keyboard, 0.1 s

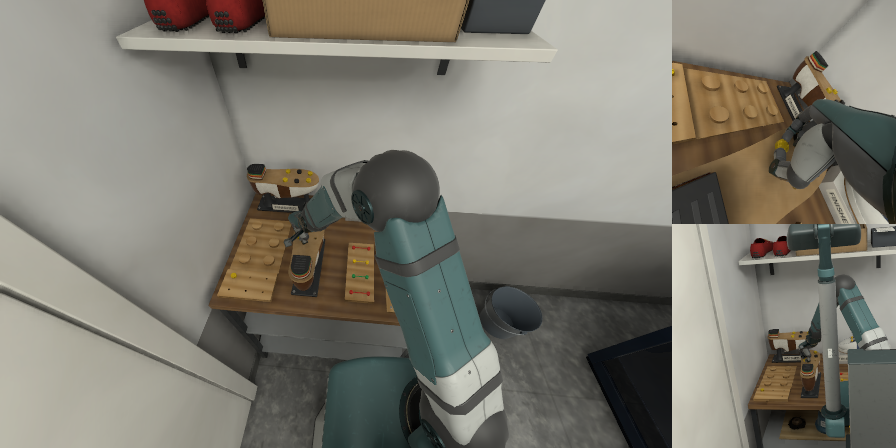R -119 685 516, 0 100 1, -50 -1 86, 6, tips 18 32 107, 18 61 109, 6 44 70. Base. Head 5 50. Camera 813, 0 77 64, 100 0 0

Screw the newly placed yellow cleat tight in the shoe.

> x6 thumb 0 -6 2 index -1 7 3
